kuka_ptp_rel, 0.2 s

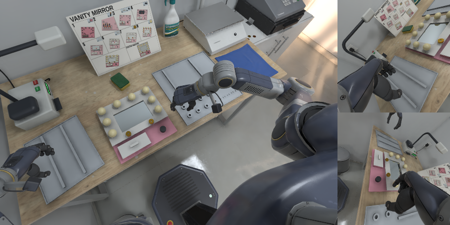R joints 61 64 -87 120 72 -68 -7, 384 -98 1022, 1 1 -100, 46 89 1, 30, tips 15 15 124, 16 78 126, 6 43 73, -10 41 64, -22 39 58. L joints 91 53 -60 101 72 -87 -25, 416 421 1043, 0 -1 -100, -94 34 0, 52, tips 15 -14 124, 20 -79 125, 4 -81 126, -13 -81 122, -28 -82 109. Torso joints 656. Base. Camera 153 118 1611, 37 -24 -90, -49 -87 3

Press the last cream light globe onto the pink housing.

R: PTP_REL {A1 6.66, A2 1.22, A3 1.23, A4 5.76, A5 3.92, A6 -2.39, A7 -0.86}
R: GRIP(30.8)
R: SET_index({index_x -1.0, index_y -0.1, index_z 0.0})
R: SET_ring({ring_x 0.0, ring_y -0.2, ring_z 1.0})
R: SET_little({little_x -0.4, little_y 0.1, little_z 1.2})
L: PTP_REL {A1 -0.06, A2 0.05, A3 0.02, A4 -0.03, A5 0.01, A6 0.00, A7 0.04}
L: GRIP(51.3)
